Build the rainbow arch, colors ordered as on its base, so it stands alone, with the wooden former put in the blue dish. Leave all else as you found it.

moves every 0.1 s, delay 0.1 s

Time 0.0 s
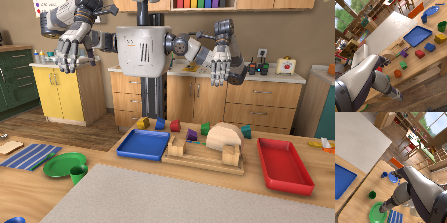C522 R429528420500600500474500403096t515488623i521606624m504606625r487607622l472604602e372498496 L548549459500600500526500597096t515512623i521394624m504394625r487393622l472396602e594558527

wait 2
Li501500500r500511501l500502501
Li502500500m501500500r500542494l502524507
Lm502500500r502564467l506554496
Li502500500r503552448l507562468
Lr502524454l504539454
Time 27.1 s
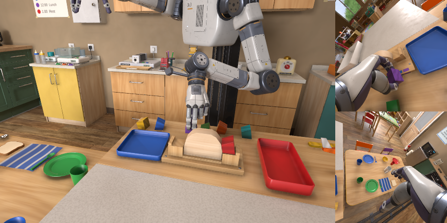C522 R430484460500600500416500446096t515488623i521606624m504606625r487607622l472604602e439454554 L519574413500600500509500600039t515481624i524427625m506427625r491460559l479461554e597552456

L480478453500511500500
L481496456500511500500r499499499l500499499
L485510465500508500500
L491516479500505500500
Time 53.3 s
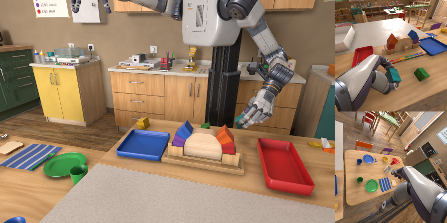C522 R430484460500600500416500446096t515488623i521606624m504606625r487607622l472604602e439454554 L565577421455588513527499596039t515481624i524427625m506427625r491460558l479459553e632538508

L457481475490499467500
L457481475490499466500r499498499
L457482475490499467500
L457483475491500466500
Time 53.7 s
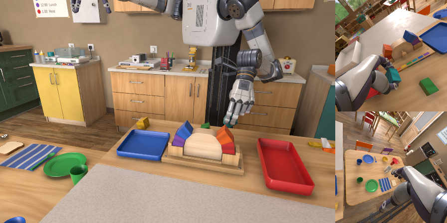C522 R430484460500600500416500446096t515488623i521606624m504606625r487607622l472604602e439454554 L552572413490599503527500596039t515481624i524427625m506427625r490459556l478458551e620549490

L457484476491500466500
L456484476491500466500
L456484476491500467500
L456486476491500467500e427495459
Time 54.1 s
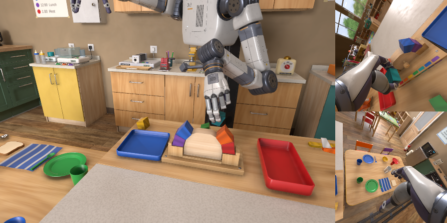C522 R430484459500600500416500446096t515488623i521606624m504606625r487607622l472604602e439454554 L536565402538592489526501597039t515481624i524427625m506427625r490458556l478458551e591553456

L458489477492500468500e426496479
L460493480493501470500e431497495
L468497484494501476500e448496501
L477503488495501483500e463498506
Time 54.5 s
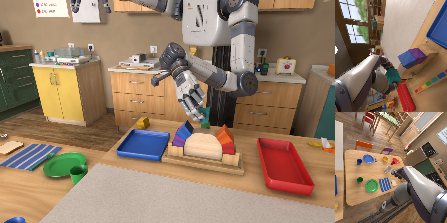C522 R430484460500600500416500446096t515488623i521606624m504606625r487607622l472604602e439454554 L522560393571568481526500596039t515481624i524427625m506427625r490458556l478458551e566552451

L488506493497500490500e479501508
L494507497e490502508
Le497502506
L500502500
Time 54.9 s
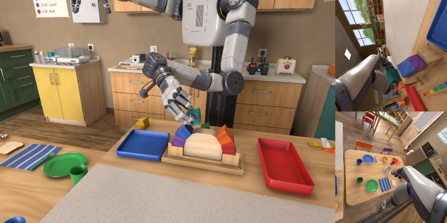C522 R430484459500600500416500446096t515488623i521606624m504606625r487607622l472604602e439454554 L517561391579558479526500596039t515481624i524427625m506427625r490458556l478458551e560552453

hold
hold
L500504499499500500500
L501509499499501499500e499503507
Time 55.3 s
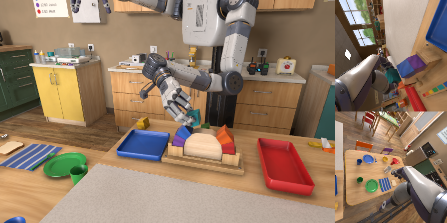C522 R430484460500600500416500446096t515488623i521606624m504606625r487607622l472604602e439454554 L517562391579558478526500596039t515481624i524427625m506427625r490458556l478458551e560552454

L501512499e498505511
L500513500e497505513
L500511500499500500500
L500510500
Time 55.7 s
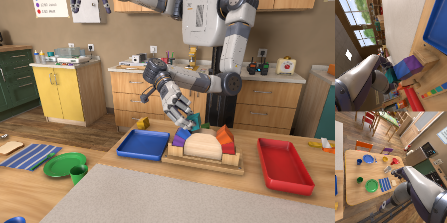C522 R430484460500600500416500446096t515488623i521606624m504606625r487607622l472604602e439454554 L517566390579557477527500596039t515481624i524427625m506427625r490458556l478458551e560554458

hold
hold
hold
Lt503482497r500499500
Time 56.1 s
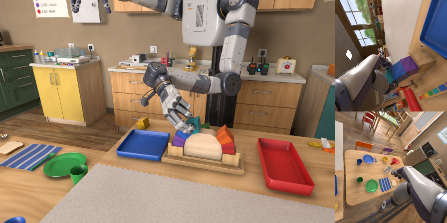C522 R430484460500600500416500446096t515488623i521606624m504606625r487607622l472604602e439454554 L518568390579557477527501596039t515481624i524427625m506427625r490457556l478458551e560554458

hold
Lt501491499i500505500m500505499
L499500500t499500500i500499500m500499500r500501500
L499499500t500502500i500498500m500498500
Lt500504500i500496500m500496500
L497495501t500510500i500489500m500489500r500501502l500501501
L495489501t500516500i500484500m500484500l500500503
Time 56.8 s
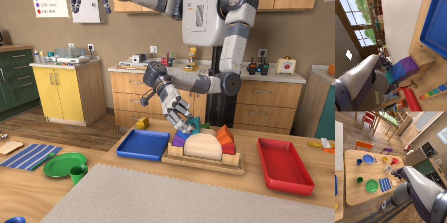C522 R430484460500600500416500446096t515488623i521606624m504606625r487607622l472604602e439454554 L517567390579557477527501596049t515486625i524422626m506422625r490458556l478458551e560554458

L490482505501500502500t500512500r500501506l500501504
L485477510502500505500r500501504
L478480520504501512500l501502505
L475491530507501521500r500500502l501502503
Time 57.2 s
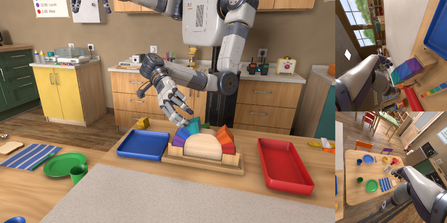C522 R430484459500600500416500446096t515488623i521606624m504606625r487607622l472604602e439454554 L512560394575562478528501596074t515498625i524409625m506409625r490460561l478460556e555553458

L473503539510502528500r500500502l501501503
L474509543511502531500r500500502
L475512543511503532500r500500502l500500502
L476513542511502532500r500500502l500500501e511510534
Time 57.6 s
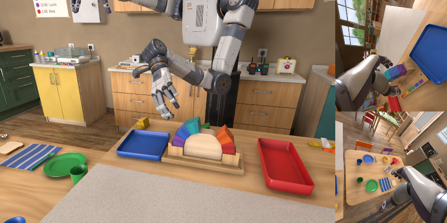C522 R430484460500600500416500446096t515488623i521606624m504606625r487607622l472604602e439454554 L501563409546588486530499595074t515498625i524409625m506409625r490460564l479461559e553556472

L476514542511502532500r500500502e520510527
L477514541511502532500e529509516
L477515542511503532500e538508510
L477515541511503532500e545507503
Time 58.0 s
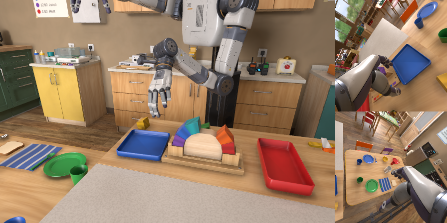C522 R430484460500600500416500446096t515488623i521606624m504606625r487607622l472604602e439454554 L490569426506600499534499594074t515498625i524409625m506409625r490460566l479461560e563560479

L476517541511503531500e548504499
L477519539511502530500e550501494
L479521534510502525500e544498491
L484521525507502519500e534497489
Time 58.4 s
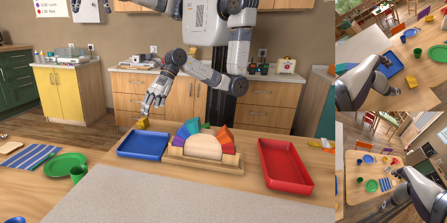C522 R430484460500600500416500446096t515488623i521606624m504606625r487607622l472604602e439454554 L482574439472595512537499593074t515498625i524409625m506409625r490460566l479461560e576561479

L489518516504501512500e522497489
L494513507502501506500e512497489
L497507503e506498491
L499503500
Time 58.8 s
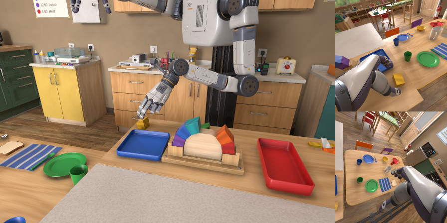C522 R430484460500600500416500446096t515488623i521606624m504606625r487607622l472604602e439454554 L477580446459589518539500592074t515498625i524409625m506409625r490460566l479461560e586560474

hold
hold
L497510501t500495500i500505500m500505500
L495520502t500491500
L493527503t500496500i500505500m500505500
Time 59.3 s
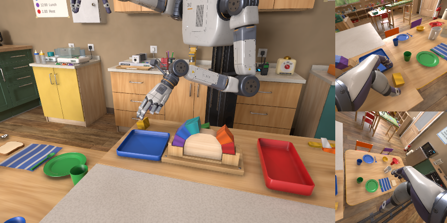C522 R430484460500600500416500446096t515488623i521606624m504606625r487607622l472604602e439454554 L476582446459590518539500592070t515496625i524411625m506411625r490460566l479461560e586560475

L494525503t500496500i500505500m500505500e500499498
L495520502t500501500i500501500m500501500e500499494
L497513501t501495500i500503500m500502500r500500499l500500499
L499507501t500497500m500502500r500500501l501500500
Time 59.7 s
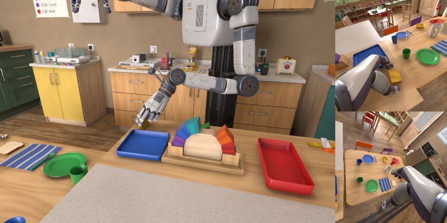C522 R430484460500600500416500446096t515488623i521606624m504606625r487607622l472604602e439454554 L474591447459590518539500592061t515492625i524416625m506415625r490460566l479461560e586560474

L500502500t500495500i500503500m500503500r499500500
Lt500501500i500501500m500501500r500500501
Lt500501500
Lt500501500
Lt500489500i500512500m500512500
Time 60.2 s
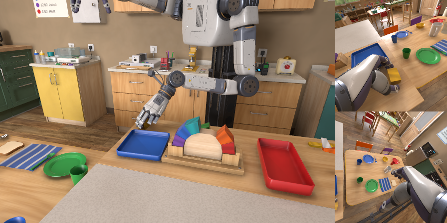C522 R430484460500600500416500446096t515488623i521606624m504606625r487607622l472604602e439454554 L474592447459590518539500592056t515489625i524418625m506417625r490460566l479461560e586560474

hold
Lt500489500i500512500m500512500
Lt500500499i500501500m500502500
Lt501492498i499503499m500502498r500500499l500500499
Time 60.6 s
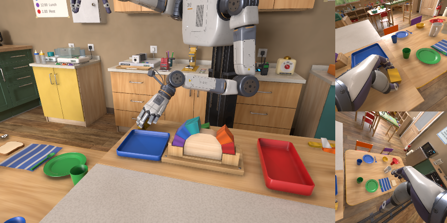C522 R430484460500600500416500446096t515488623i521606624m504606625r487607622l472604602e439454554 L474592447459590518539500592041t515483625i524428626m506427626r490460566l479461560e586560474

Lt501485497i499505499m500504498r500500497l500500497
Lt501481496i499508498m500506497
Lt501483497m500507498r500500497
L500494500t501482497i499510498m499509498r500500497l501500497
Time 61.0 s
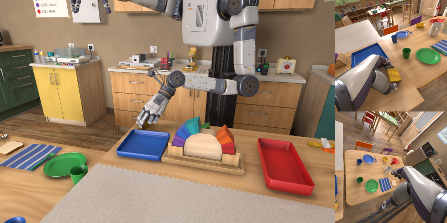C522 R430484460500600500416500446096t515488623i521606624m504606625r487607622l472604602e439454554 L474592447459590518539500592039t515481624i524427625m507426625r490460563l479461557e586560474

L500484500r500500497
L504471495499499498500t502482497r500500497
L513463486498499494500r500500497l500500498
L523459476497499490500
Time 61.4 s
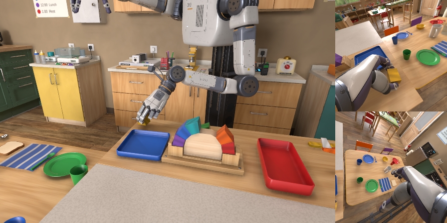C522 R430484460500600500416500446096t515488623i521606624m504606625r487607622l472604602e439454554 L476583445461591516538500593039t515481624i524427625m506427625r491460560l479461554e585559472

L530460469496499487500e499492469
L534463465495498485500r499499498l500499498e499490465
L536464462495498484500
L537467462495498484500
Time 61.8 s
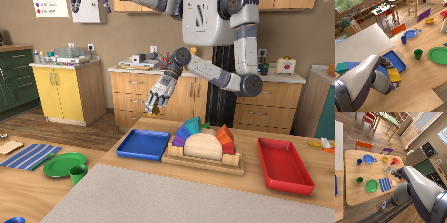C522 R430484459500600500416500446096t515488623i521606624m504606625r487607622l472604602e439454554 L489569432478597510536499593039t515481624i524427625m506427625r490460557l479460552e584556460

L537468461495498484500r500499499l500499499
L538471460494498483500
L539473460494498483500
L540477459494497482500t501482496r500498499l500499500
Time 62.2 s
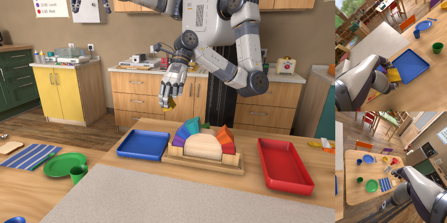C522 R430484460500600500416500446096t515488623i521606624m504606625r487607622l472604602e439454554 L503558417498600502533498594039t515481624i524427625m506427625r490459556l478459551e585550448

L541480458494497482500e511478466
L541485457494497482500e516476468
L541489457494498482500
L541496457494498482500
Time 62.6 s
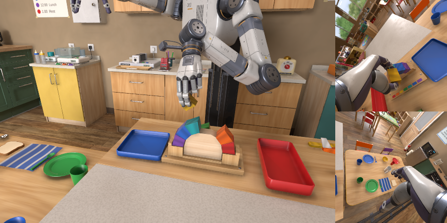C522 R430484460500600500416500446096t515488623i521606624m504606625r487607622l472604602e439454554 L520552401521598495529499596039t515481624i524427625m506427625r490457556l478458551e590542436

L540505459494498483500
L533515466495498486500
L523523477496498490500
L512523487498499494500
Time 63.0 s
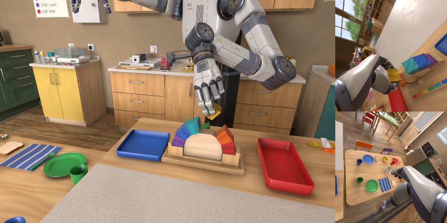C522 R430484460500600500416500446096t515488623i521606624m504606625r487607622l472604602e439454554 L533556387539592490526500596039t515481624i524427625m506427625r490457556l478458551e598537432

L505518495
L501509499
L500505501
hold
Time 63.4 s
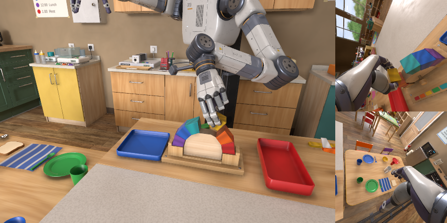C522 R430484460500600500416500446096t515488623i521606624m504606625r487607622l472604602e439454554 L534561386541590489526500596039t515481624i524427625m506427625r490457556l478458551e599537433

L500500500
hold
L500500500
L500504500499500501500
L500508499
L500511499
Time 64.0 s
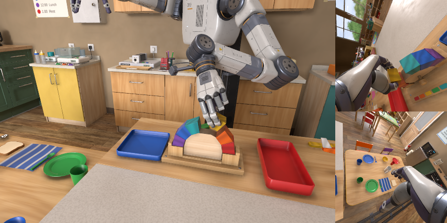C522 R430484460500600500416500446096t515488623i521606624m504606625r487607622l472604602e439454554 L534561386540591489526500596039t515481624i524427625m506427625r490457556l478458551e600538434

L500511500
L500510501
L500509500
hold
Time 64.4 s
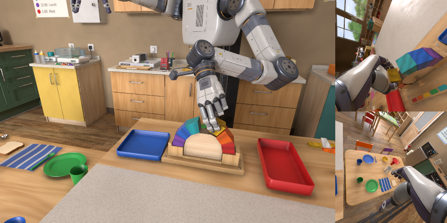C522 R430484459500600500416500446096t515488623i521606624m504606625r487607622l472604602e439454554 L534565386540591488526501596039t515481624i524427625m506427625r490457556l478458551e600538435

L500502500
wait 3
Lt500487498i499507499m500506499
L500499500t500495500i500503500m500502500
Lt500501500i500499500m500499500
L499497500t500503500i500497500m500497500
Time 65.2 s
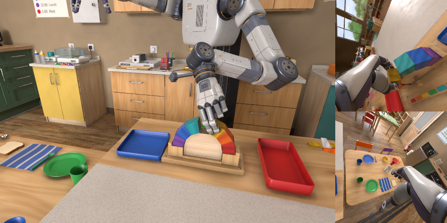C522 R430484460500600500416500446096t515488623i521606624m504606625r487607622l472604602e439454554 L534566386540591488526501596040t515482625i524427626m506426626r490457556l478458551e600539435

L498491500t500505500i500495500m500495500
L497482502t500516499i500483499m500483499r500500503l501502502
L496474508501500503500t500514500i500484500m500484500r500501504l500501503
L497471516502500507500m500489500r500502507l501502506e501497497
